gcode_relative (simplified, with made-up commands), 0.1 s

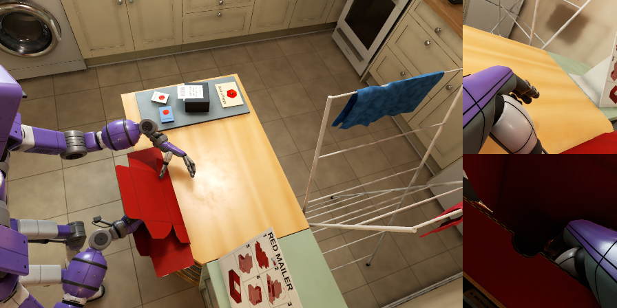R 467 -35 822, 61 22 -76, 71 25 65, 12, tips 16 36 123, 21 62 126, 4 63 126, -12 64 121. L 584 63 863, -20 -86 -47, -98 22 1, 96, tips 17 16 122, 21 -106 124, 4 -106 125, -13 -107 122. Base. Camera 486 -489 1986, 26 45 -86, 94 -33 11

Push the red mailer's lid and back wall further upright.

T1 G91 G1 X0.0 Y0.0 Z0.0 A0.0 B0.0 C0.0 S43.2
T1 M100 (thumb) -0.3 -1.1 -0.3
T2 G91 G1 X13.9 Y1.5 Z1.7 A-0.6 B0.0 C1.0 S96.0
T2 M100 (thumb) -1.1 -0.3 -0.2
